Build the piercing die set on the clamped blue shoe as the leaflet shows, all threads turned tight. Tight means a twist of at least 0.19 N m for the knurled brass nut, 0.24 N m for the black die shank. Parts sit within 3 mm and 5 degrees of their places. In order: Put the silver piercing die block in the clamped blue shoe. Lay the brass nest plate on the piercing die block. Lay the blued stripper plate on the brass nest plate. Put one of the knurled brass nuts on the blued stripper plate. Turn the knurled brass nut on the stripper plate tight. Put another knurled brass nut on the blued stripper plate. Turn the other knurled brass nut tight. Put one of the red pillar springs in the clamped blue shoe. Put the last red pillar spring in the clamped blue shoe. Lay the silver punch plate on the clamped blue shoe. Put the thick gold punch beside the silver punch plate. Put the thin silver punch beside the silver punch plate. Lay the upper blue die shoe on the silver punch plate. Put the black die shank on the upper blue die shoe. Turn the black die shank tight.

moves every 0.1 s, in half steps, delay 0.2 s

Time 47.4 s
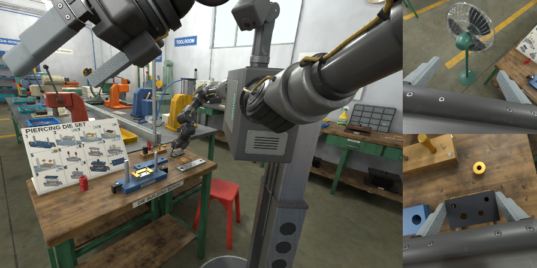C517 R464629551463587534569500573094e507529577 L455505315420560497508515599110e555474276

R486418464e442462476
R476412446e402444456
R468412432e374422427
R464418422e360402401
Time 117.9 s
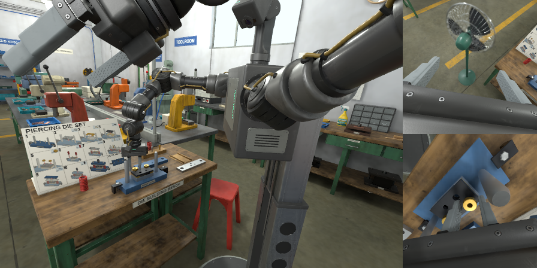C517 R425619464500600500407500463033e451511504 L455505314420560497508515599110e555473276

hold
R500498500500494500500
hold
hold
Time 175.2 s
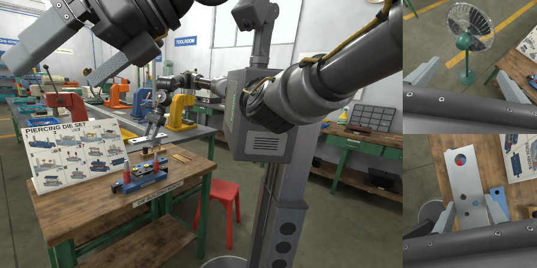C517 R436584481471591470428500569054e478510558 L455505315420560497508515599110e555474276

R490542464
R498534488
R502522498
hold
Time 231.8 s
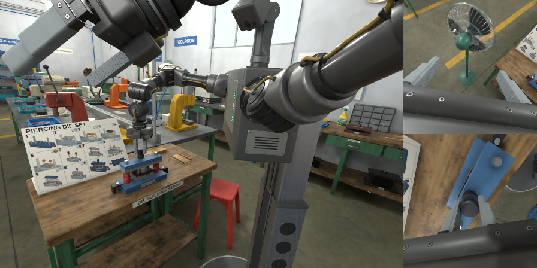C517 R431598468500600500599500485031e455504519 L455505314420560497508515599110e555473276

R502500500500612500500
R502500500500612500500e500508502
R502502500500606500510
R502500500500570500508
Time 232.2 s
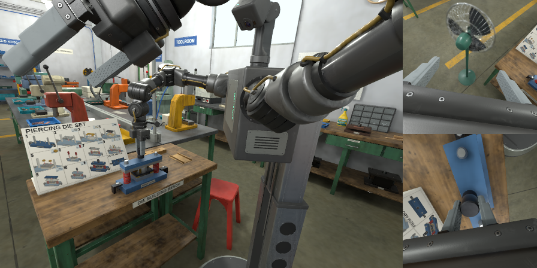C517 R431598468500600501554500416031e455505519 L455505314420560497508515599110e555474276

R502500500500532500500
hold
R500502500500492500500
R500500500500456500500
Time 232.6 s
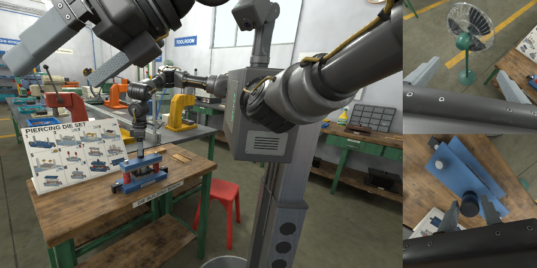C517 R431598468500600500524500403039e455507519 L455505314420560497508515599110e555474276

R500500500500416500500e500482494
R500500500500392500500
R500500500500386500500
R500500500500386500500e500478490
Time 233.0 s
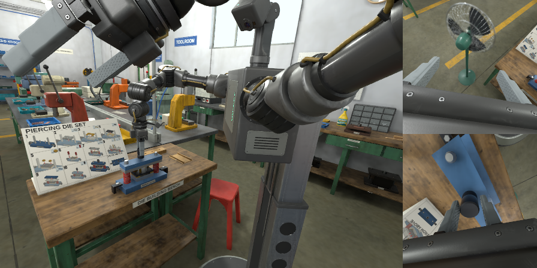C517 R431598469500600501565500424039e455504518 L455505315420560497508515599110e555474276

R500498502500386500500
R500498502500386500500
R502500500500386498500
R500500500500386500500e500480486
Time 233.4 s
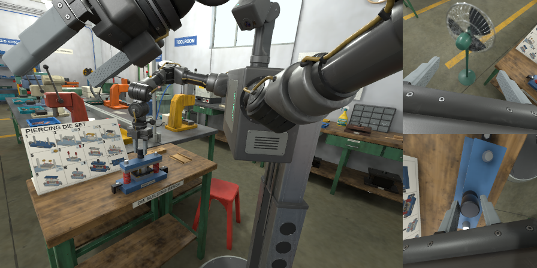C517 R431598469500600500600500491039e455500517 L455505314420560497508515599110e555474276

R498500500500388500500
R500500500500386500500
R500498500500386500500e502476488
R502498500500386500500
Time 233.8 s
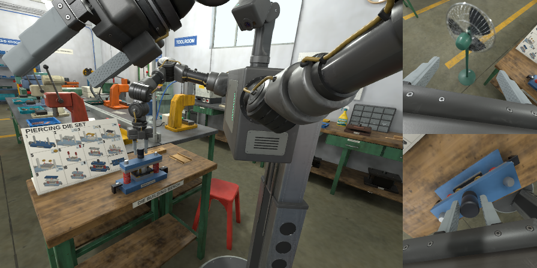C517 R431598468500600501578500563039e455497515 L455505314420560497508515599110e555474276

R500498500498388500500
R500500500500386500500e500498498
R500500502500386500500
R500500500500386500500e500504504
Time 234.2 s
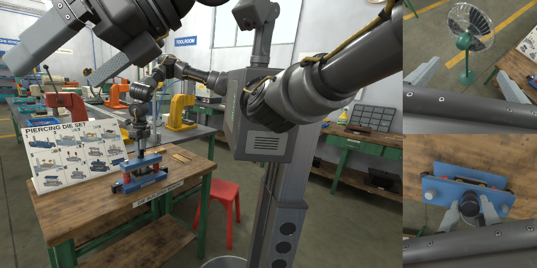C517 R431598469500600500522500598039e456493513 L455505314420560497508515599110e555474276

R500500500500388500500
R500500500500386500500e500498498
R500500500500386500500e500502502
R500500500500386498500
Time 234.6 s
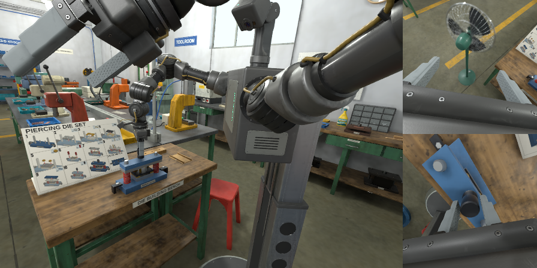C517 R431598469500600500440499580039e456493513 L455505314420560497508515599110e555474276

R500500500500386498500e500500500
R500500500500386500500e500500500
R500500500498386500500
R500500500500386500500e500504504
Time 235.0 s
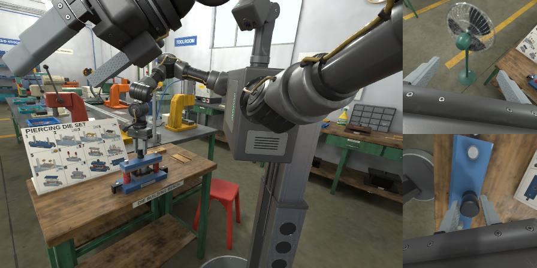C517 R431598469500600500401500515039e456493513 L455505314420560497508515599110e555474276

R500498500500386500500
R502500500500386500500
R500500502500392500500
R500500500500428500500
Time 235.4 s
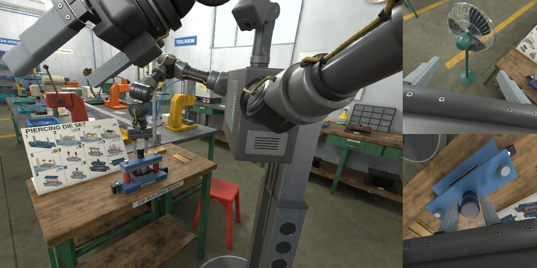C517 R431598468500600500413500450039e456493513 L455505314420560497508515599110e555474276

hold
hold
R500500502500500500480
hold
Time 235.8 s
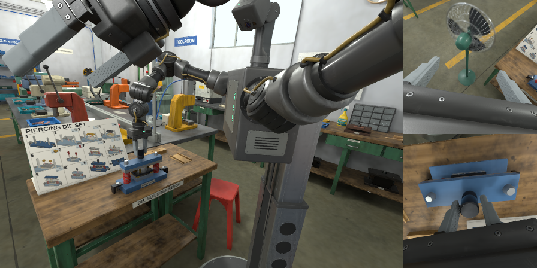C517 R431598468500600500441500419039e456491512 L455505314420560497508515599110e555474276

hold
hold
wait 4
R500500500500546500500
R500500500500592500500
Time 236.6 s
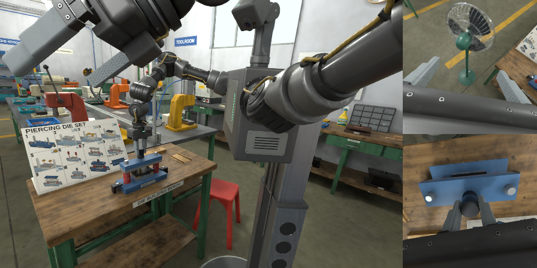C517 R431598469500600500441500419031e456491512 L455505314420560497508515599110e555474276

R500500500500620500500
R500500500500622500500
R500500500500624500500e498518510
R500500500500622500500
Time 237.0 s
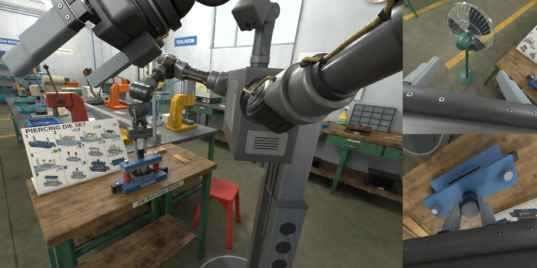C517 R431598469500600500410500456031e456494514 L455505314420560497508515599110e555474276

R500500500500622500500
R500500500500624500500
R500500500500624500500
R500500500500622500500
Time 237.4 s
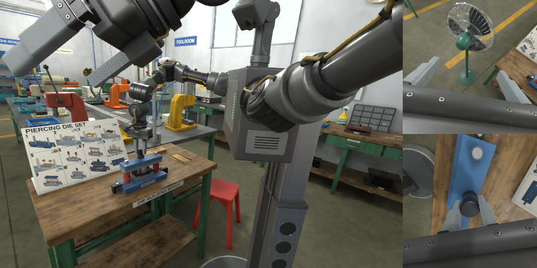C517 R431598469500600500411500546031e455499517 L455505314420560497508515599110e555474276

R500500500500620500500e500516506
R500500500500622500500
R500500500500622500500
R500500500500622500500e500502502
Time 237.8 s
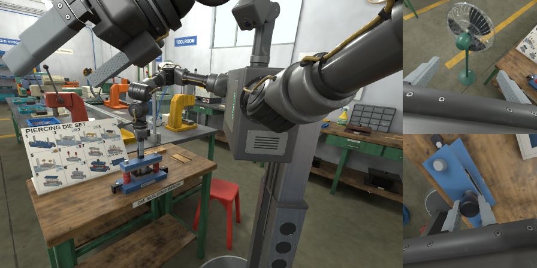C517 R431598469500600500474500596031e455503518 L455505314420560497508515599110e555474276

R500500500500622500500
R500500500500622500500e500498500
R500500500500622500500e500496498
R500500500500622500500
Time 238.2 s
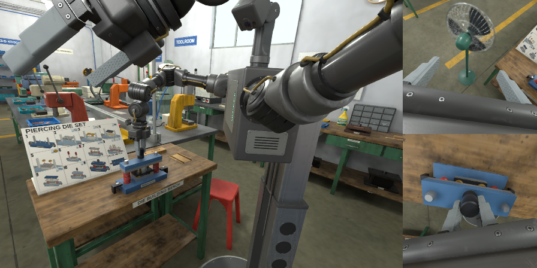C517 R431598469500600500553500585031e455505519 L455505314420560497508515599110e555474276

R500500500500622500500e500504502
R500500500500622500500e500496498
R500500500500622500500
R500500500500622500500e500498498
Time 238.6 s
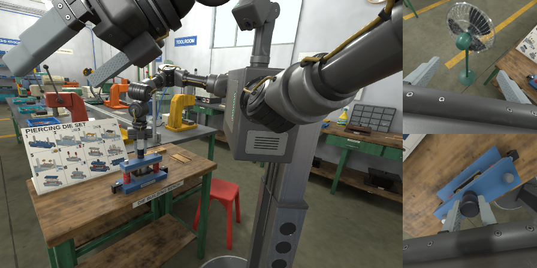C517 R431598469500600500596500528031e455505519 L455505314420560497508515599110e555474276

R500500500500622500500e500498500
R500500500500622500500
R500500500500624500500e500500500
R500500500500616500510e500496498
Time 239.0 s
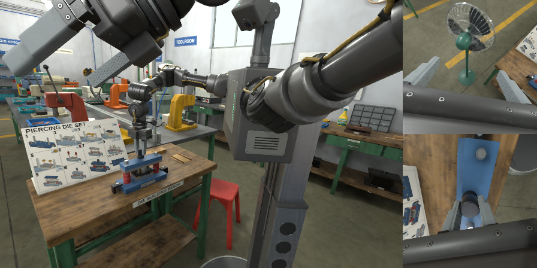C517 R431598469500600500586500449031e455504519 L455505314420560497508515599110e555474276

R500500500500576500508
R500500500500534500500
hold
R502500502500494500500
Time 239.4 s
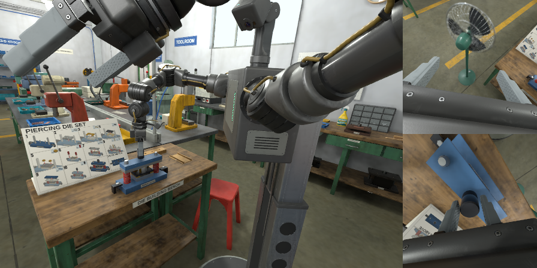C517 R431598468500600500530500405039e455504518 L455505314420560497508515599110e555474276

R502500502500456500500
R500498500500416500500e500482492
R500498500500392500500
R500500500500386500500
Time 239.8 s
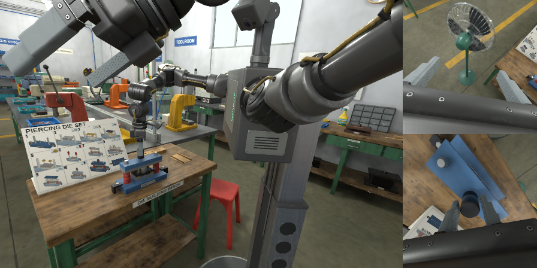C517 R431598469500600500536500407039e455504519 L455505314420560497508515599110e555474276

R502500500500388500500e500478488
R500500500500384500500
R500498500500386500500
R500500500500386500500
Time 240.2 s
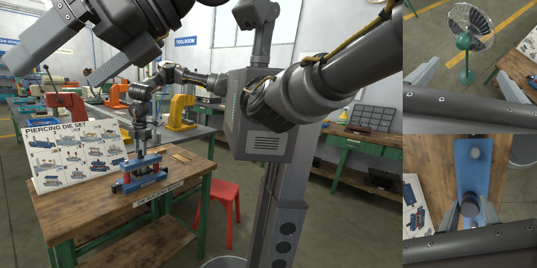C517 R431598469500600500594500465039e455499516 L455505314420560497508515599110e555473276

R500500500500386500500e502476488
R500500500500386500500
R500500500500384500500
R500498500500388500500e500494496
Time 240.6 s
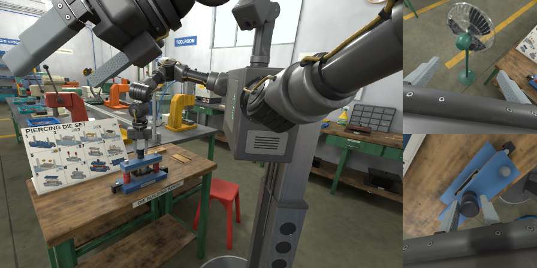C517 R431598469500600500595500531039e455496515 L455505314420560497508515599110e555474276

R500500502500386500500
R500500502500388500500
R500500500500386500500e500500500
R500498498500388500500
